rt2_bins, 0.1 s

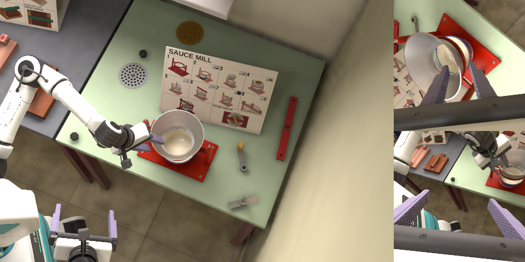R 306 -4 395, 7 74 -67, 89 -35 -30, 128. L 543 205 170, 48 4 -88, -88 -4 -48, 44. Base. Camera 487 -313 1651, 13 33 -94, 95 -31 2

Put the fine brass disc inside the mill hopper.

0 128 128 128 128 128 128 0 125 128 136 128 128 128 167 128 128 128
